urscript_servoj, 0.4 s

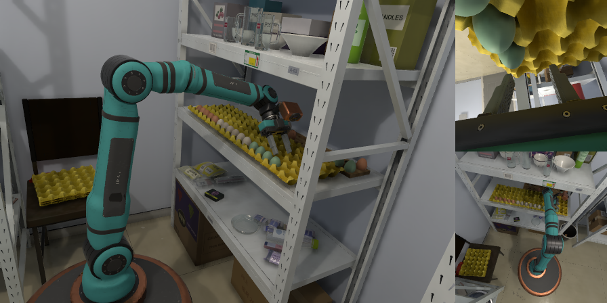R joints 67 3 101 -45 85 104, 150 -617 986, -68 -19 -71, 27 -96 0, 53. Base. Camera -827 -140 1410, 89 -24 -39, -22 -97 10
servoj([1.1744, 0.0537, 1.7557, -0.7807, 1.4837, 1.8230])
rq_move(132)
set_base([0.000, 0.000, 0.0000])

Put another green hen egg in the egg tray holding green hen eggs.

servoj([1.2167, 0.2252, 1.5341, -0.7869, 1.4903, 1.7582])
